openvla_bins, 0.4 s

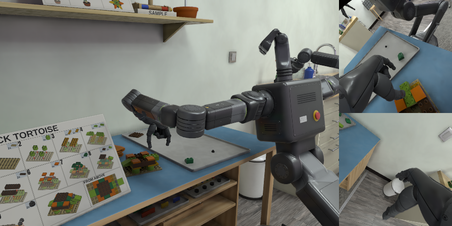R 677 -146 1703, 0 97 23, -58 -19 79, 96, tips 15 -12 123, 21 106 124, 4 106 125, -13 107 122, -28 104 102. L -46 133 1224, 0 97 23, -92 9 -39, 43, tips 15 -8 124, 15 -87 125, 6 -44 74, -10 -40 66, -21 -39 59. Base. Camera 1254, 0 -97 -23

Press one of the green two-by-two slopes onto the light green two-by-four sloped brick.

128 128 128 128 128 128 255 128 128 128 128 128 128 128 128 128 128 128 128 128 128 128 193 127 152 128 146 131 79 128 125 128 128 134 128 128 128 128 128 128 128 128 128 128 128 128 128
